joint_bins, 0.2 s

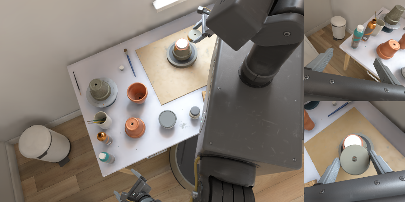R joints -26 87 -68 118 41 -17 -119, 219 -493 199, 59 11 -80, 18 -98 0, 72. L joints 12 64 -79 122 29 -30 -136, 383 285 213, 71 -34 -61, -42 -91 0, 100. Torso joints 945. Base. Camera 161 253 1212, 18 -32 -93, -97 -23 -11

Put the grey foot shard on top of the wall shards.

150 121 146 121 83 123 132 145 128 128 128 128 128 128 128 232 128 128 128 128
